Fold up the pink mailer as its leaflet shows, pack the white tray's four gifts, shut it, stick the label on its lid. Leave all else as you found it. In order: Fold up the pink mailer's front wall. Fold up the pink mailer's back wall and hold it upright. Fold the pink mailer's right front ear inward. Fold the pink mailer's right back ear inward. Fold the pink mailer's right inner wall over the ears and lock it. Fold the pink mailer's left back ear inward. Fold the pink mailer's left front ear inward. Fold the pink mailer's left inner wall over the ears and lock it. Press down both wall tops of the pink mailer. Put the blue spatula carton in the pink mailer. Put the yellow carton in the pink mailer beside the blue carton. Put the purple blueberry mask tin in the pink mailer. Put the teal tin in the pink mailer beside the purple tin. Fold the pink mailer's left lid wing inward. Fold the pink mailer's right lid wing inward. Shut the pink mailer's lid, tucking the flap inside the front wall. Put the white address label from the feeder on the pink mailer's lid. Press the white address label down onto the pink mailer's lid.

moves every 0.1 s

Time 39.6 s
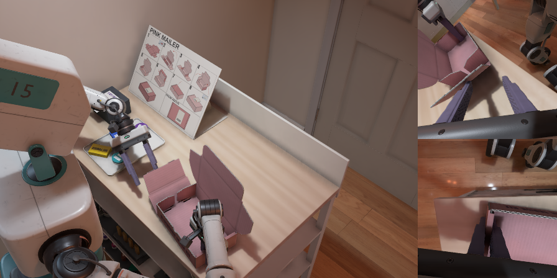C546 R497820424498600503444496583009e503741347 L448802488539569439409540487066e352734542

R501500500497501498500 L517490487519524484500
R500500500498501498500 L517492486518525484500
L518494487518525485500
R500500500 L519497487518525486500
L519499488516524488500
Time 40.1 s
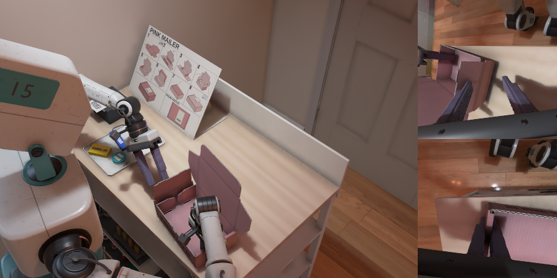C546 R497820424500600500444500583009e503740350 L458799481534579448431558543066e367734544

L512499493510515493500
L504500498
L500500499500500499500
hold
hold
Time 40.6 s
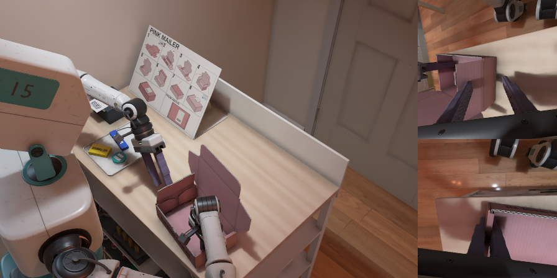C546 R497820424500600500444500583009e503740350 L461798479532581451442558557066e373734544

L507505491507505501500
L515510483514510502500
L517516482518511505500e560491489
L513520486521508509500
L506525493522505512500
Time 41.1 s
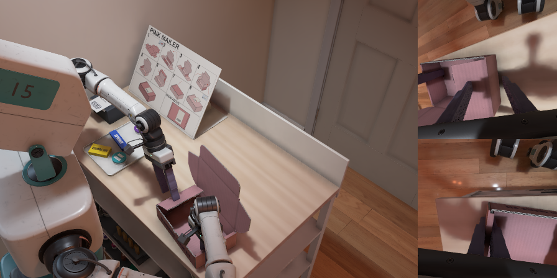C546 R497821424501600500444501583009e503740350 L468804472520593469447537577066e396730540

L501529498522502513500
R500499501 L499533501520500513500
L499531502517500510460
L499521502510500506460
L499508501504500502460
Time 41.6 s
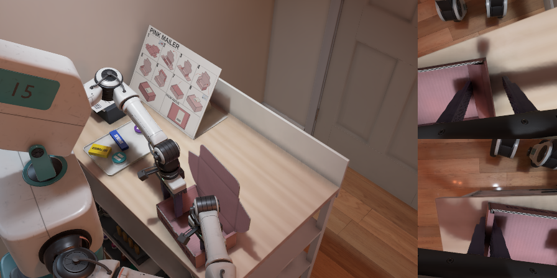C546 R497821424501600500445501583009e503740350 L468818472500600499445501584067e419731526

hold
L499500500500500500460
L499500501500500501464
hold
hold
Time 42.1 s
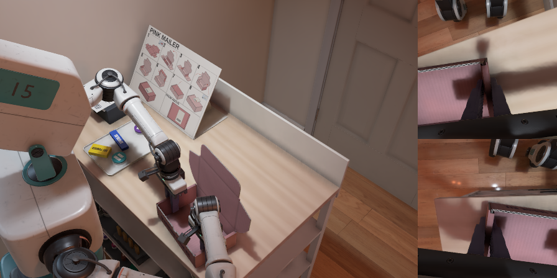C546 R497821424500600500445500583009e503741350 L468819472500600499445501583009e419731526

L500501500
L500506500
L500511500
L499514500
L499517500
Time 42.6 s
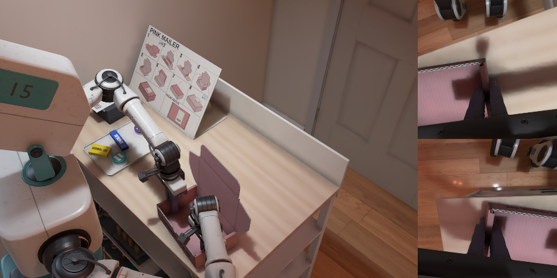C546 R497820424501600499445501583009e503740350 L468820472501600499445501583010e419732526

L499516500
hold
L498504500
L498498500
L499496500
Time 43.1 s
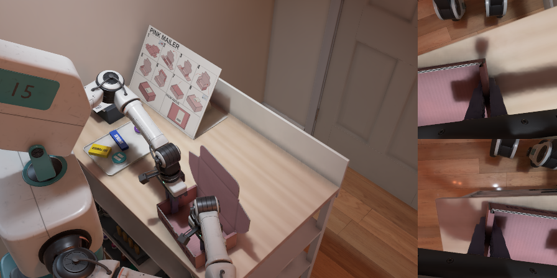C546 R497821424501600500445501583009e503741350 L468821472500600500445500583009e420732526

hold
hold
hold
R500500500500500500521 L500500500500500500521
hold
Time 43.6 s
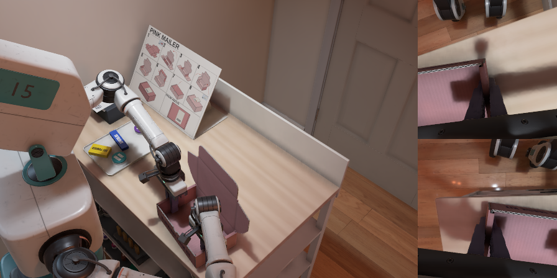C546 R497820424500600500444500583009e503740350 L468821472500600500444500583009e420732526

hold
L500500500
hold
hold
R500497500 L500497500
R502481501 L500481500
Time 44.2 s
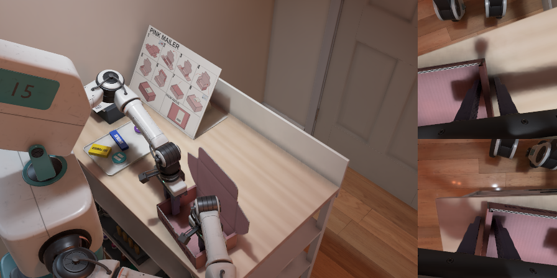C546 R497820424500600500445500583030e503740350 L468820472500600500445500583030e420732526

R504464503500501500500 L500463500
R505457502500504500500 L499456501500496500500
R506461500500510500500 L498461503500490500500e494477504
R506476496500521501500 L496476505500479500500e493485505
R505492493499529501500 L495492506500471500500e493493505
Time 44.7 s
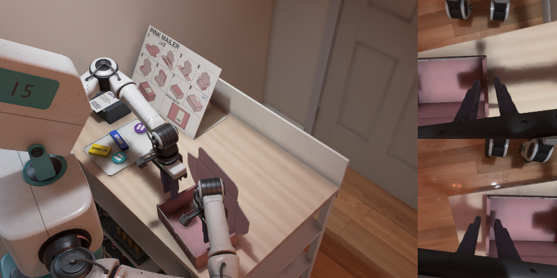C546 R500801424500600501460500591030e504732349 L467801473501600500432500573030e417721528

R504505493499528500500 L496505506500472501500
R503511496500521500500 L497511505500479501500
R501512498500511500500 L498512502500489500500
R500511499 L499512501
R500507499 L499513501500500500500
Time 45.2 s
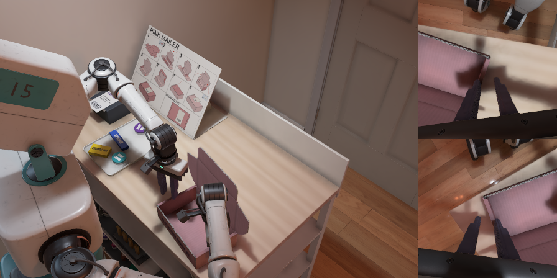C546 R501805422500600500491500600030e503734347 L466805475501600500412501548030e415723529

L499517501
R500507499
R500508499
R500512499 L498510502
R501516499 L498505502
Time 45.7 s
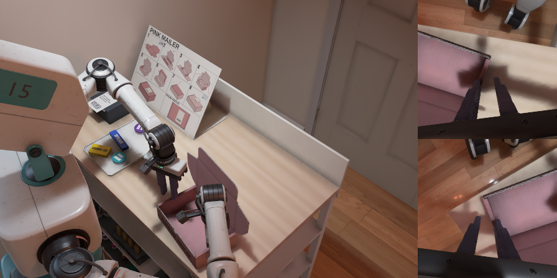C546 R501805422501600501491499600029e503734346 L466805475502600499412502548030e415723530

R501517498 L499504501
R501516498
hold
hold
L494485509500497502500
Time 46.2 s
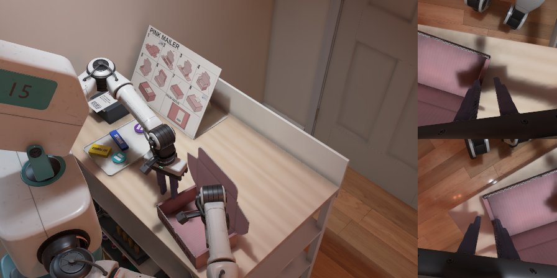C546 R501805422501600502490498600029e503735346 L465804475501600500412501547030e415723529

R501512498498500501500 L487469519500492502500
R501493498498501502500 L478475534499486500500
R503473497500503504510 L469493546499481500500
R507465495508509511500 L464501552499478501500e441500525
R510473491515516519500 L463503553500477501520e440500519
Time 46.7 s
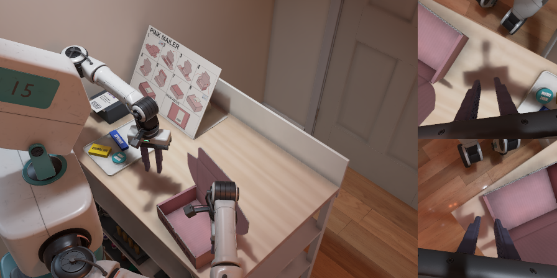C546 R503795421489599510501490599030e502732341 L450797497501600498401501516030e392720541

R515483489519520524500 L464504552500477501500
R516487490520522526500 L464506552500477501500
R517487491519522526500 L463505553500478500500
R518487493518521526500 L463505552500478501500
R520487497518519527500 L464505552500477501500
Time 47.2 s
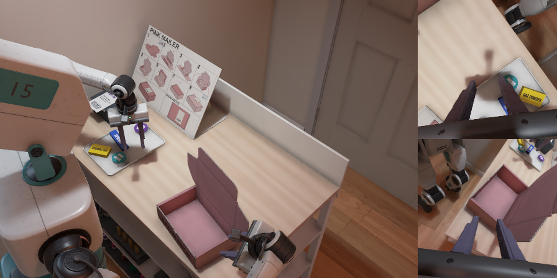C546 R512787416458573553550470581039e494737322 L430799525501600498404501474050e359724544

R522488502517518529500 L464506553500477501500
R523489509515515532500e505516515 L464508552500478500500
R524489515514513534500 L466511549500481500500
R526490518513511534500 L473521540500488501500
R526492518512510532500 L481528529500495501500
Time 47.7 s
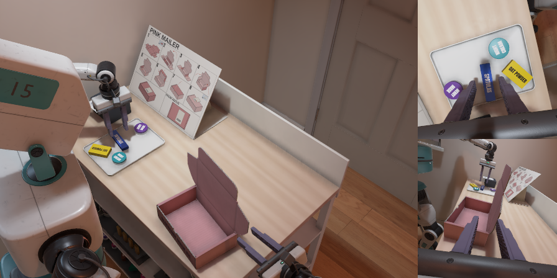C546 R525781422445524580581493558039e497747332 L413807550502600497417500444050e339728539

R517495512507506520500 L490520516
R505498504502502507500
R500499500 L500500500501500500500
hold
L501502499
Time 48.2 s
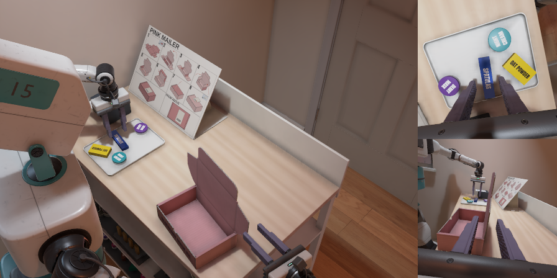C546 R528780424445514582583500555039e498752340 L411810553502600497417500444050e338728538

L501511499
L501521499
L500523500
L499520500500500500497
L500511500
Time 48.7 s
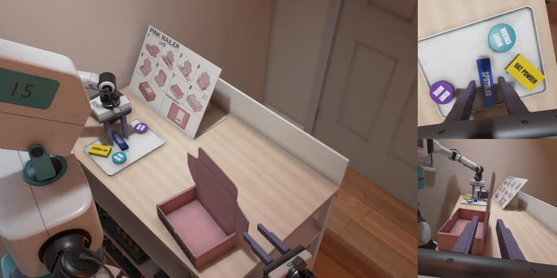C546 R528780424445514582583500555039e498752340 L411820553501600497417499444050e340729539

L501504500500500499497
L500500500
L499500500500500500497
hold
L501500500500500500497
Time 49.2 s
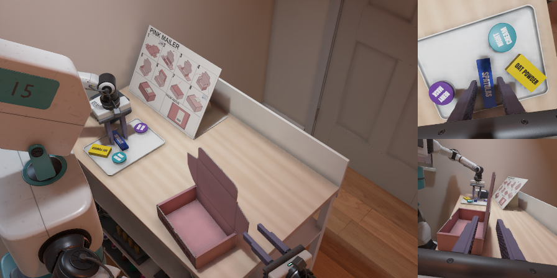C546 R528780424445514582583500555039e498752340 L411820553502600497417500444041e340729539

hold
L500500500500500500497
hold
L500500500500500500497
hold
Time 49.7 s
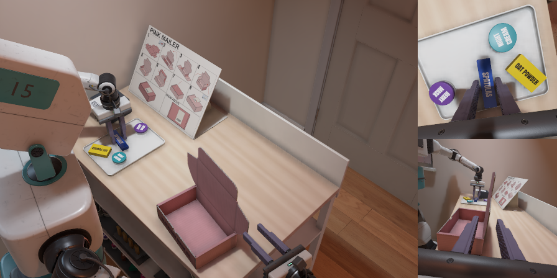C546 R528780424445514582583500555039e498752340 L411820553502600497417500444035e340729539

L500500500500500500497
hold
L500500500500500500497
hold
L500500500500500500497
hold
L500500500500500500497
hold
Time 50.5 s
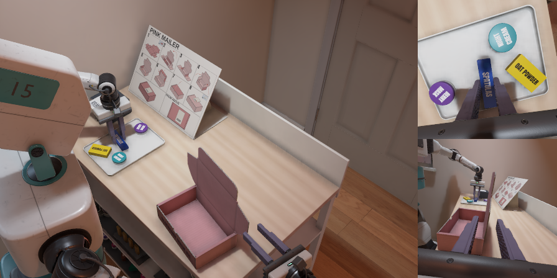C546 R528780424445514582583500555039e498752340 L411820553502600497417500444027e340729539

L500496500500500500497
L501476499500500500497
L503457495500501500497
L513458480500507500497
L523470464500514501497
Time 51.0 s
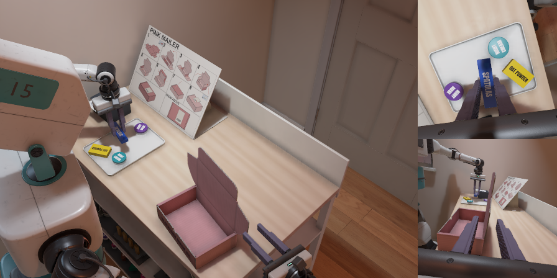C546 R528780424445514582583500555039e498752340 L415804547502600497413500450027e339728539

Re500499500 L531481453500518501497e528491510
L534488448500520500497
L535491446500520500497
L534493445499520500497
L535492446499520500497
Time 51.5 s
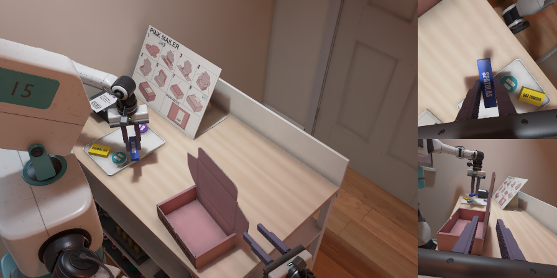C546 R528780424445514582583500555039e498751340 L433798519500600498401500485027e360724544

L535493446499520500497e557490501
L535493446499520500497e561487495
L535493446499520499497
L535494446499520499497
L536496447499520500497
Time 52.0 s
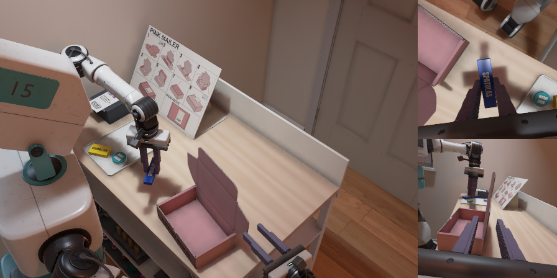C546 R528780424445514582583500555039e498751340 L453795489499600497403499523027e393719540

L536497447499521500497
L536497446500521499497e556496467
L538497447500520499500e552497463
L539498449499520499500e548501459
L541499451499520499497e543503456
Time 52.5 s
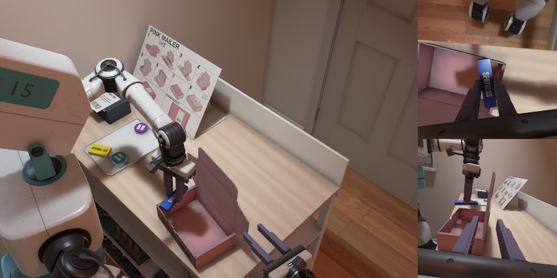C546 R528780424445514582583500555039e498751340 L473793461497600498419499558027e424718521

L543500453500520499500e540503450
L546501454500520499500
L545505457499519499500
L537519467499515499500
R500500500 L527535478500511498500
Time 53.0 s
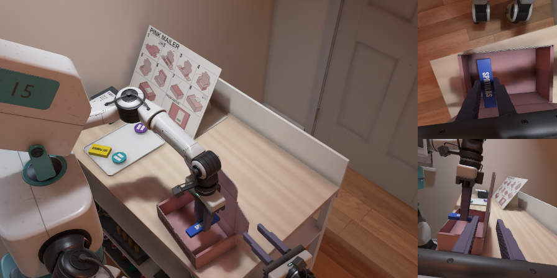C546 R528780424445514582583500555039e498751340 L495799438496600498442499581027e442723493

L516547490500506498500
L507550499
L502543503500500499497
L500530502500500499497
L500515501500499499497
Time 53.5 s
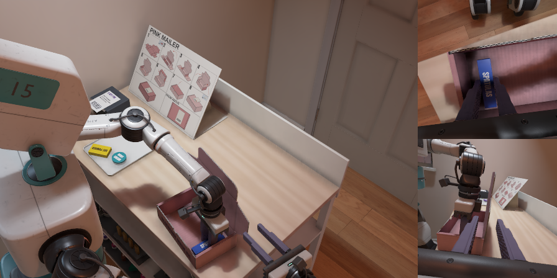C546 R528780424445514582583500555039e498752340 L497820437497600498445500583027e444735486

L500505501500499499497
L500500501500500500497
hold
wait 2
L500500501500500500510
hold
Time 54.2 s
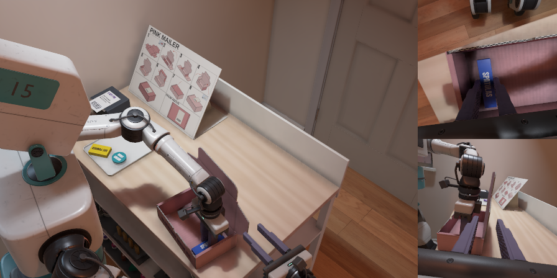C546 R528780424445514582583500555039e498752340 L498820437497600498444500583027e444736486

hold
hold
hold
hold
L500486499
L499462499
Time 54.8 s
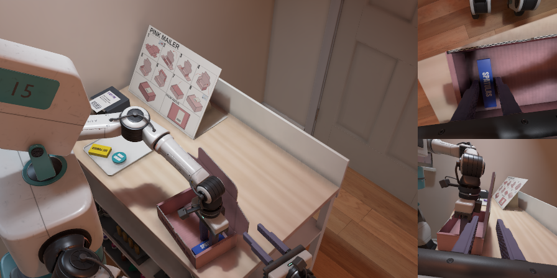C546 R528780424445514582583500555039e498752340 L498818437497600498444500583037e444735486

L494446504500497500500
L485445512499491500500
L474459524499483500500
L462480536499475501500
L454495543498470501524
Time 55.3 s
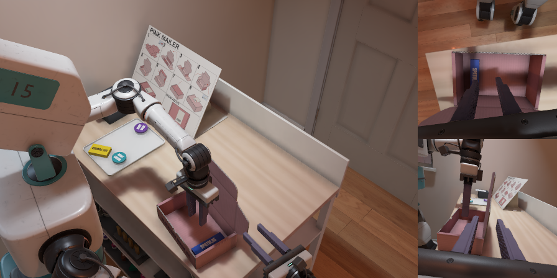C546 R528780424445514582583500555039e498752340 L487795447499600497426501568037e437721504

L452501546498468501500e459491557
L452502547498468501500e454492552
L453502547498467501500e449497548
L453503547498467501500
L454503548498468501500
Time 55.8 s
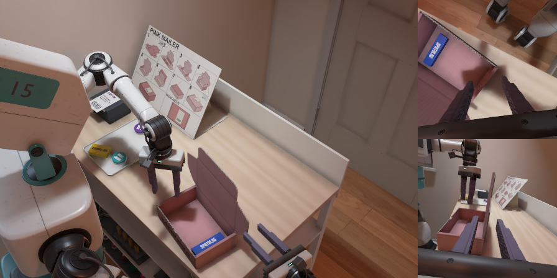C546 R528780424445514582583500555039e498751340 L464795469503600493402504520061e410718532

L454503548498468501500
L454504548499467501500
L453505548499467501500
L453505548498468501500
L453506548498468501500
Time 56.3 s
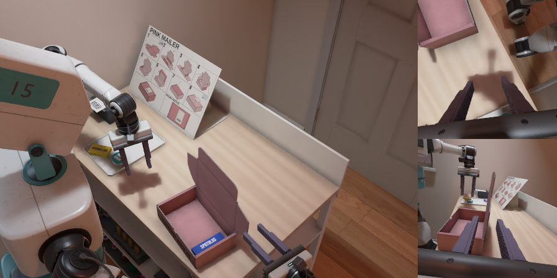C546 R528780424445514582583500555039e498751340 L437797498508599492411504455061e369722545

L453506547499468501500
L453506547499468501500
L454506547499468501500
L454508547499468501500
L454509547499469501500e447512467
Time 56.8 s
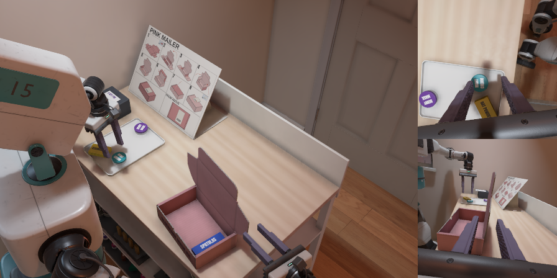C546 R528780424445514582583500555039e498751340 L412800523512599495452501412061e329728534

L461516542499476501500e461512472
L472527533499488500500
L484526522500496500500
L493514510501499501500
hold
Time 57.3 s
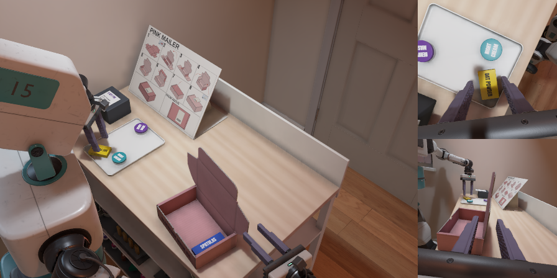C546 R528780424445514582583500555039e498751340 L398810538513599496474499403061e317731525

hold
hold
L501511499
L502521499
L501523499
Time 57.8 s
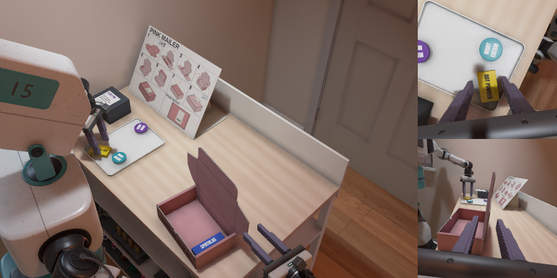C546 R528780424445514582583500555039e498751340 L398813538512599496474500404061e319731526

L500519500500500500497
L500511500500500500497
hold
L500500500500500500497
hold
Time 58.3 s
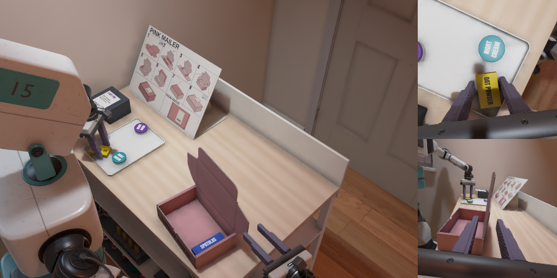C546 R528780424445514582583500555039e498751340 L399820538512599496474500404055e320730528

L500500500500500500497
hold
L500500500500500500497
hold
L500500500500500500497
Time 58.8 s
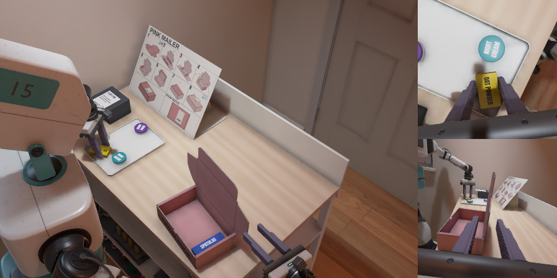C546 R528780424445514582583500555039e498751340 L399820538512599496474500404049e320730528

hold
L500500500500500500497
hold
L500500500500500500497
hold
L500500500500500500497
L500496500500500500497
L501477499500500500497
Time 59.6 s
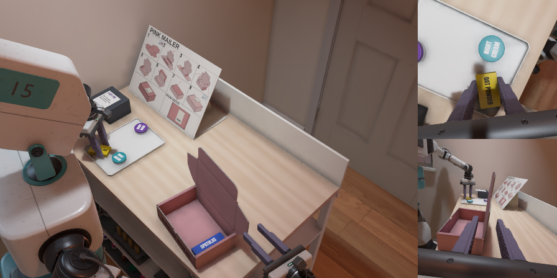C546 R528780424445514582583500555039e498751340 L399818538512599496474500403044e320730527

L504458496500503500497e492504494
L516458483500512500497
L530468470500521500497
L539481461500528500497
L543488456500532500497
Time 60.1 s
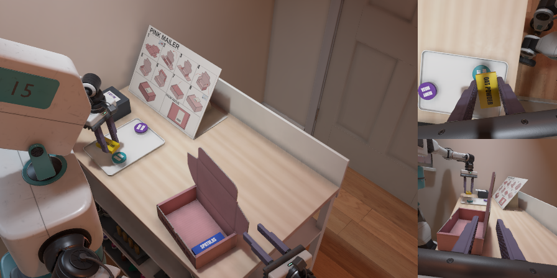C546 R528780424445514582583500555039e498751340 L412801524510599493443500418044e328729533

L544491454499533500497
L544492454499533500497
L544492455499533500497e572486517
L544492455500532499497e574483509
L543492455500532499497
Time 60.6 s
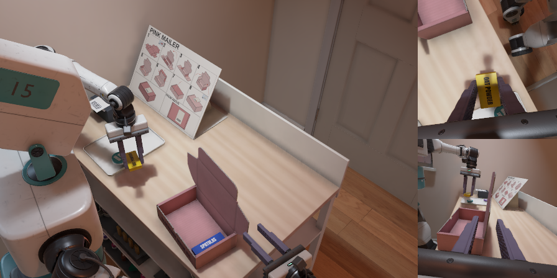C546 R528780424445514582583500555039e498752340 L436797499504599489406500467044e365722544

L543493454499533499497
L543495454499533500497
L543496453500533500497
L543496453500533499497e568496471
L542497453499532499497e562499466
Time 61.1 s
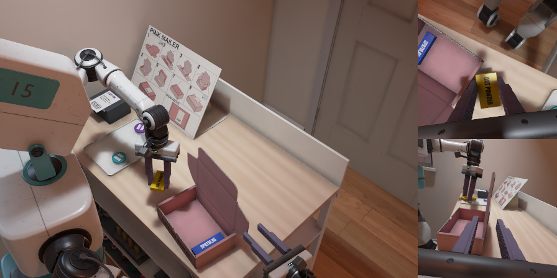C546 R528780424445514582583500555039e498751340 L460794474496599489404499529044e405718535

L543498454499532499497e557502461
L544499456499532499497e552503456
L545500457500532499497
L544504459500531499497
L535520469500524499497
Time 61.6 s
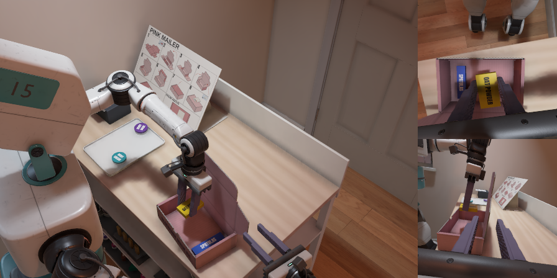C546 R528780424445514582583500555039e498751340 L483795450489599492436499577044e434720509

L524536480500516499497
L512547491500508498500
L503550498
L500542502
L500529502
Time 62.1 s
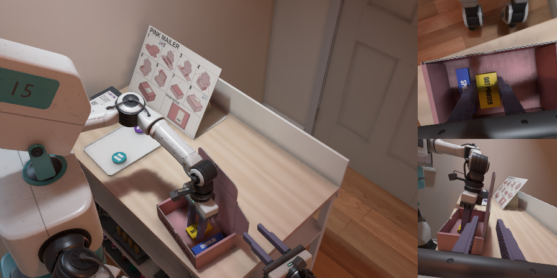C546 R528780424445514582583500555039e498751340 L487818447489599493445500583044e439733500

L500515501
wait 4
L500500501500500500510
hold
hold
hold
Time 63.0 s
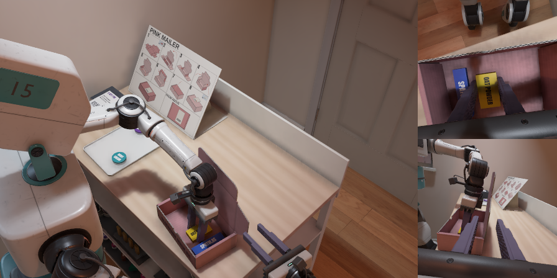C546 R528780424445514582583500555039e498751340 L487820447490599493445500583051e439735499

hold
hold
L500487500
L500463500
L498447504
